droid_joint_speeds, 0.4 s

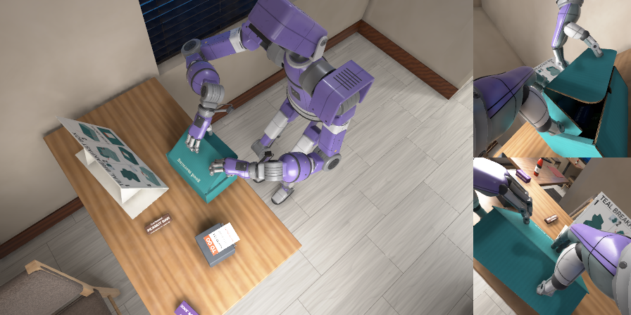R joints 77 43 -60 128 41 -88 54, 452 -86 168, -3 -1 -100, 96 28 -4, 79, tips 15 -1 124, 21 94 126, 4 93 125, -12 94 122. L joints 23 13 -6 123 -127 56 145, 468 50 142, 40 -43 -81, -56 59 -59, 62, tips 14 -7 124, 21 -85 125, 4 -83 126, -13 -79 121. Torso joints 442. Base. Camera 769 497 1291, -30 -35 -89, -78 62 2

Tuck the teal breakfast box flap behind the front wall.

[-0.16, 0.13, -0.10, 0.15, -0.50, 0.29, 0.14, 0.30, 0.000, 0.016, 0.002, 0.000, 0.005, 0.003, 0.000, 0.007, 0.000, 0.000, -0.002, 0.000, 0.00, 0.00, 0.00, 0.00, 0.00, 0.00, 0.00, 0.25, -0.001, 0.012, 0.000, 0.000, -0.012, 0.000, 0.000, -0.014, 0.000, 0.000, -0.013, 0.000, 0.001, 0.000, 0.000, 0.000]
